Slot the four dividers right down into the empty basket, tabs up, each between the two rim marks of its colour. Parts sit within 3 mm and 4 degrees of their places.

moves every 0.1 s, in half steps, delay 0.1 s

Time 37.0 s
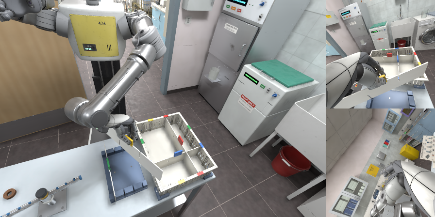C543 R421523361581486443443510418104t509490633i525612635m507613635r489613631e316521393 L480635343527594481442500418002t517457634i526439635m506439636r489438632e492557398

L530494517500438500500
L530498517500436500500
L533500517500436500500
L531502519500438500500
L531500519500438500500e512534505
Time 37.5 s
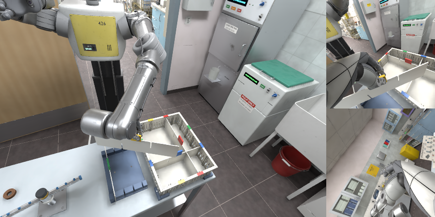C543 R421523361581486443443510418104t509490633i525612635m507613635r489613631e315521393 L487634347533594499495500400002t517457634i526439635m506439636r489438632e493564398

L531498519500438500500e519526505
Re501504496 L533498520497438500500e528524508
L533496520497438500500e537526512
Re502492491 L534496518499436502500e544524516
L535506521500436500500
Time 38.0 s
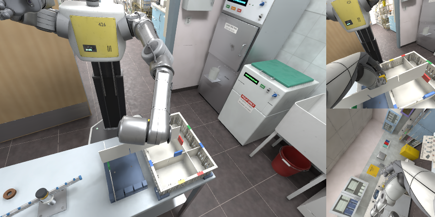C543 R421522361581486443443509418104t509490633i525612635m507613635r489613631e315521394 L495633351529594515549499413002t517457634i526439635m506439636r489438632e502568400

L535502521500438500500
L533494520499438502500
L533498523499438502500
L533498523499436502500
L533498523499436502500
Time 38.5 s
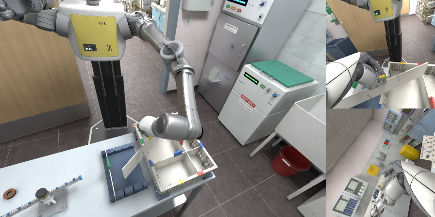C543 R421523361581486443443509418104t509490633i525612635m507613635r489613631e315521393 L503634356516594528588499452002t517457634i526439635m506439636r489438632e520570409

L532498521499436502500
L532500521499438502500
L532502521499438502500
L532504521499438502500
L529510522499442502500
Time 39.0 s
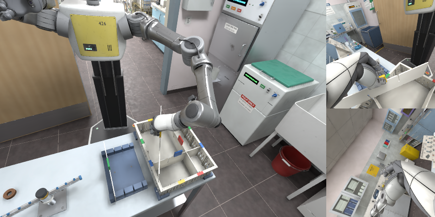C543 R422523362581486443443509418104t509490633i525612635m507613635r489613631e315521393 L511635361498595533600500506002t517457634i526439635m506439636r489438632e541569425

L526518519499450502500
L517528514500468500500
L508530509498486499500
L499522504
hold
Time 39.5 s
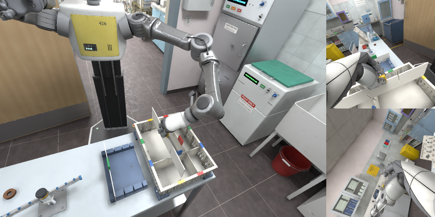C543 R422523362581486443443509418104t509490633i525612635m507613635r489613631e315521393 L517640364487595530591500541002t517457634i526439635m506439636r489438632e552570438

hold
hold
hold
hold
L496496502
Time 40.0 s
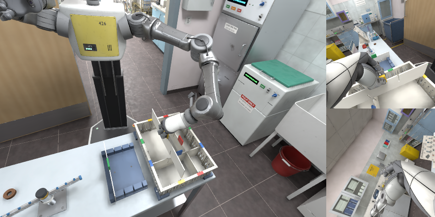C543 R422523362581486443443509418104t509490633i525612635m507613635r489613631e315521393 L517641364487595529591500541002t517457634i526439635m506439636r489438632e552570438

hold
hold
L496496502
hold
hold
L497498503
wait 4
L499502502497500503500
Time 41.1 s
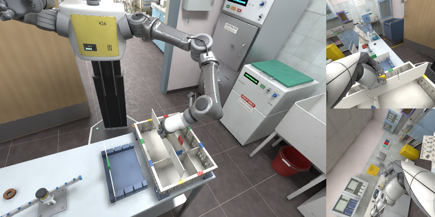C543 R422523362581486443443509418104t509490633i525612635m507613635r489613631e315521393 L517641364487595529591500541002t517457634i526439635m506439636r489438632e552570438

L500506503498498506500
L500508503498498506500
L500508503499498504500
L499512502
L497518503
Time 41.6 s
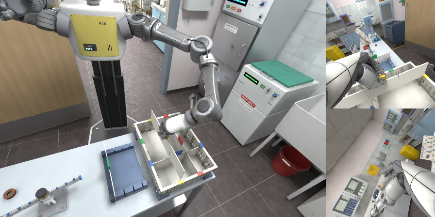C543 R422523362581486443443509418104t509490633i525612635m507613635r489613631e315521393 L517644364483594528591504542002t517457634i526439635m506439636r489438632e552572439

L496518502
L497518503498500499500
L499518502
L499522504
L497528503
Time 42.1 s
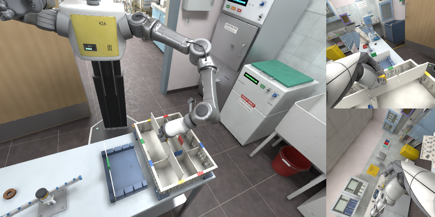C543 R422523362581486443443509418104t509490633i525612635m507613635r489613631e315521393 L517649364483595528591504542002t517457634i526439635m506439636r489438632e552576439

L497536503
L497550500
L499558502
L496554502
L497544503
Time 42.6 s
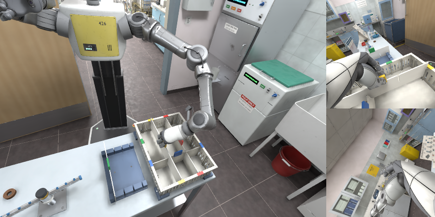C543 R422523361581487443443509418104t509490633i525612635m507613635r489613631e315521393 L517662364483595528590504542002t517457634i526439635m506439636r489438632e549583437

L497530503
L497518503
L499510502
L497506500
hold
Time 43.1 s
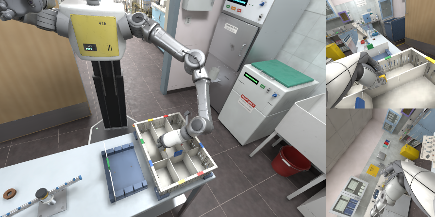C543 R422523362581486443443509418104t509490633i525612635m507613635r489613631e315521393 L517668364483595528590504542002t517457634i526439635m506439636r489438632e547588436

L497502503
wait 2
Lt501497499i498508497m500502499
Lt500499500i499503499m500501500r500501500
Lt500499500i500499500m500499500r500499500
L497500503t500499499
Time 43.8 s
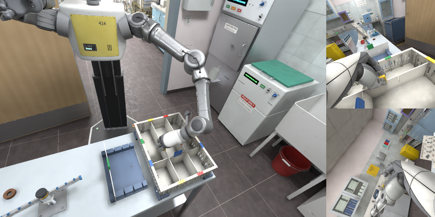C543 R422523362581486443443509418104t509490633i525612635m507613635r489613631e315521393 L517668364483595527590504542004t517460635i525440635m506439636r489438632e547588436

L497482503i500499500r500498500
L497458503t500500499i500499500m500499500r500498500
L494430500496500499500t500502500i500497500m500497500r500496500
L481416497491500495500t499506500i500494500m500496500r500496500
L452424486482500490500t499505500i500496500m500497499r500498500
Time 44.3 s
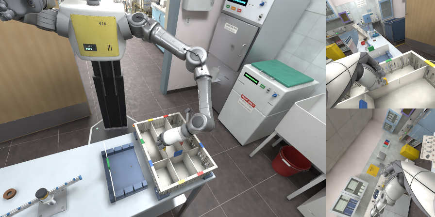C543 R422523361581486443443509418104t509490633i525612635m507613635r489613631e315521393 L517662364483595527591504542008t517460634i526437635m506436636r489435632e549584437

L421444473476500488500
L399470465473500485500i499501501
L394488461473500485500
L392496461472500487500
L392498461472500487500
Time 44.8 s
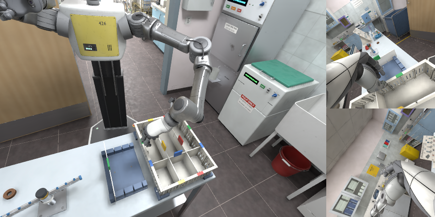C543 R422523362581486443443509418104t509490633i525612635m507613635r489613631e315521393 L498650356495600507591502542016t516465634i525433636m506433635r489433632e550573436

L392498461470500486500
L392498461470500486500
L390498460470500486500
L392500461472500487500
L402506465475500487500e416450429
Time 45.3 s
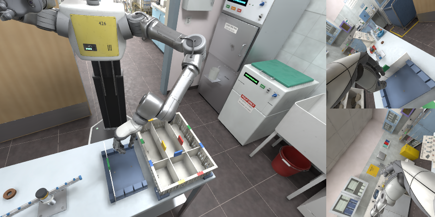C543 R422523362581486443443509418104t509490633i525612635m507613635r489613631e316521393 L471650344507598483591501542015t516465634i525434636m506433635r489433632e539566423

L418512470481500489500e415458437
L446518481487500494500e434480455
L471524491
L491518498
hold
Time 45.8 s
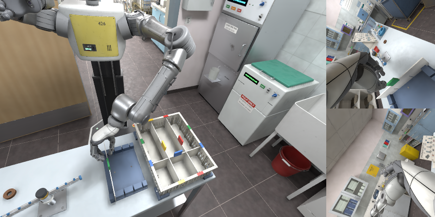C543 R421523361581486443443510418104t509490633i525612635m507613635r489613631e316521393 L454654337514594469591500542015t516465634i525434636m506433635r489433632e522558410

hold
hold
hold
L499514504
L500528503501502498500
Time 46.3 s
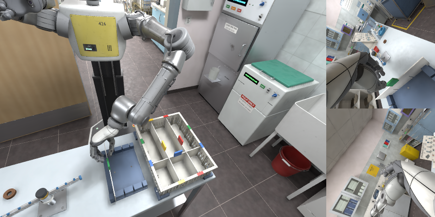C543 R421523362581486443443509418104t509490633i525612635m507613635r489613631e315521394 L454655336514594469591500542015t516465634i525434636m506433635r489433632e521559410

L502536501
L501530498
L500528503
L499522504
L499522504
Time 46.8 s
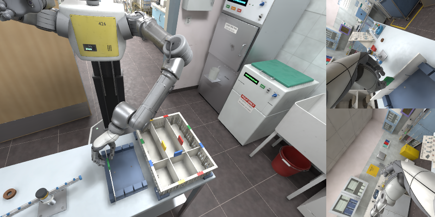C543 R421523361581486443443509418104t509490633i525612635m507613635r489613631e315521394 L454663336514594469591499541015t516465634i525434636m506433635r489433632e521566409

L497522503
L497522503
L499520502
L500512500
hold
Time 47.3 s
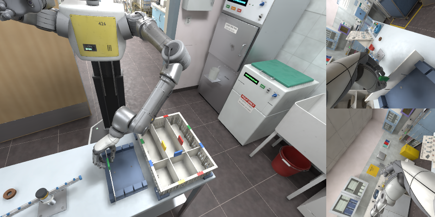C543 R421523361581486443443509418104t509490633i525612635m507613635r489613631e315521394 L454669336514594469591499541015t516465634i525434636m506433635r489433632e520571409

L499498504
hold
Lt501493500i500506499m500508500r500506500
Lt502488499i499514495
Li499514495
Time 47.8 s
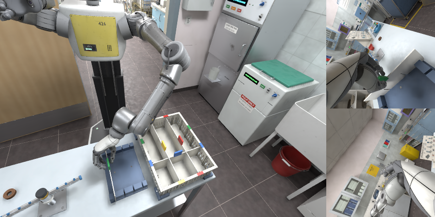C543 R421523362581486443443509418104t509490633i525612635m507613635r489613631e315521394 L454670336514594469591499541013t516464634i525435636m506435635r489434632e520571409

Lt502490498i498513495m501503500
Lt503484495i497515493m501504499
Lt504478492m501505498
Lt505473489i498515493m500506498
Lt506470487m499506497
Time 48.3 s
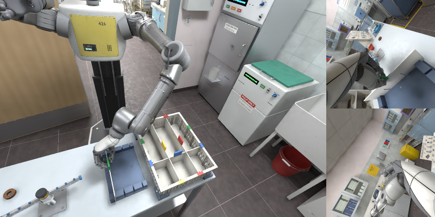C543 R421523361581486443443509418104t509490633i525612635m507613635r489613631e315521394 L454670336514594469591499541003t517460635i524441634m507441636r489439632e520571409

Lt507467485m498507496
hold
hold
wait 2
L500498506
hold
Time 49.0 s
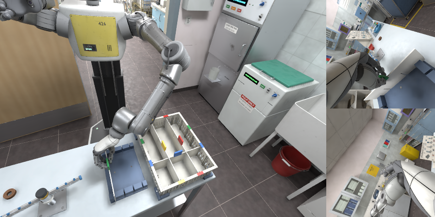C543 R421523361581486443443509418104t509490633i525612635m507613635r489613631e315521394 L454670336514594469591500541002t517458635i527440634m506440636r489439632e520571409

hold
hold
L500480503
L500458503
L500430503
L499412504
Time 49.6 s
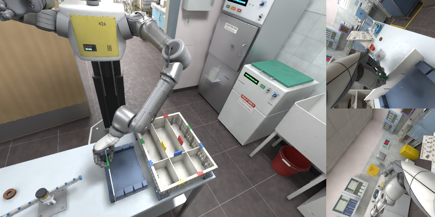C543 R421523361581486443443509418104t509490633i525612635m507613635r489613631e315521394 L454666336514594469591500541002t517458635i527440634m506439636r489438632e520568409

L499394504
L505390507500502500500t502492497i495514494m501504499r500504499
L523400519500516500500t502488495i495514493m501506498r500505498
L549418535500534500500t503483493i495514493m501508497r500507497
L577450551500550500500t505476490i496514493m500508496r500506497
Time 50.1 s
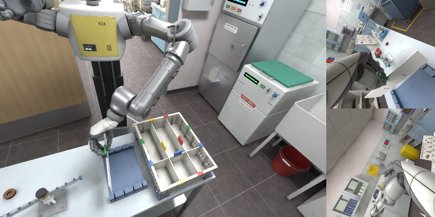C543 R421523361581486443443510418104t509490633i525612635m507613635r489613631e315521394 L455642337513594468593500537003t517461635i525443634m507440636r489439632e526552414

L595478561502558501500t506469487i497514493m499508496
L601498566502562501500t506469487r500500499
L599502565502562501500
L596504562500562500500
L595502561500562500500t502491498i501509497m499499500r500496503
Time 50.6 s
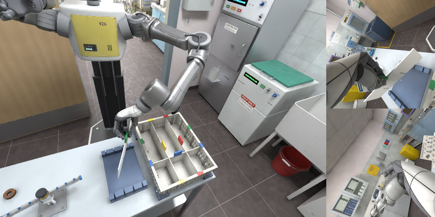C543 R422523362581487443443509418104t509490633i525612635m507613635r489613631e315521394 L477635352497594465599500489002t517460635i522442633m507442635r489442629e548567433

L596502562503562500500t503485496i500513495m498499500r500495503
L598502564503562500500t504479493i499514494r500495503
L598502564501562498500t505473490i497515493m498502499r501497502
L596504562501562498500t506469487m499505498r501501500
L596502562503562497500t507467485m500507497r500505498
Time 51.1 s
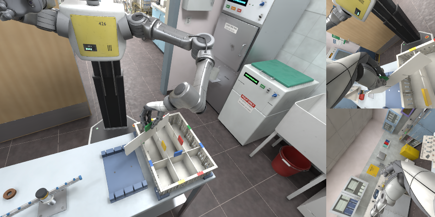C543 R422523362581486443443509418104t509490633i525612635m507613635r489613631e315521394 L501635367479593472579500439003t517460635i525443634m505438636r489435633e554570442

L592504561504560498500
L582512555501550498500
L566524545501536498500t501493497i498510495m502503499r500503498
L542532530503520497500t502488495i497514493m502506498r500505497
L518534515t503483493i497515493m502508497r500506496
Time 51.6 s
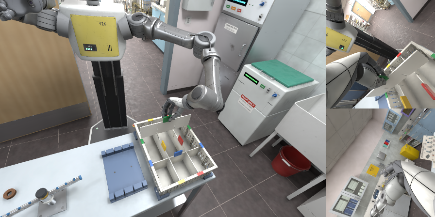C543 R422523362581486443443509418104t509490633i525612635m507613635r489613631e315521393 L522638382469594484544499410003t517459635i525442634m506439636r489438632e556569446

L503522505501502498500t505475490i497514493m501508497r500506497
Lt506468487i497514493m499507497
L497498503t507468486r500503500
hold
hold
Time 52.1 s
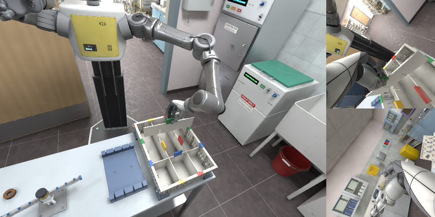C543 R422523361581487443443509418104t509490633i525612635m507613635r489613631e315521393 L525643383469594486541500409002t517461635i526444633m508442635r489441630e556571446

hold
hold
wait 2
L497498503499498502500
L497502503496494502500
L496504505495494503500
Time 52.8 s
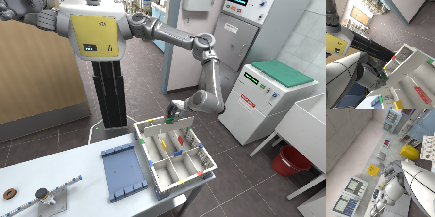C543 R422523361581486443443509418104t509490633i525612635m507613635r489613631e315521393 L525643384469594485541500409002t517461635i526444633m508441636r489440631e556571446

L496502505493494505500
L496502505493494505500
L496502505493492505500
L496504505495494503500
L499504504495494503500
